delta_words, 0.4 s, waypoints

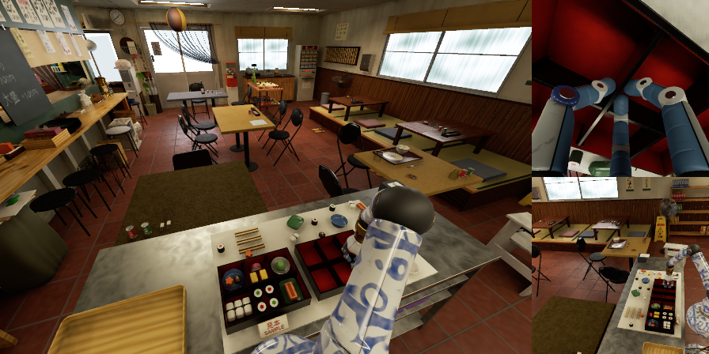R 355 741 501, 1 100 5, -95 3 -31, 11, tips 0 -15 147, 11 7 146, -11 7 146. Base. Camera 1599, 0 55 84, 100 0 0

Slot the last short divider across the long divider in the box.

R right 2 up 19 tipaway 0 open 1t500500500i501500500m498500500 B500499500
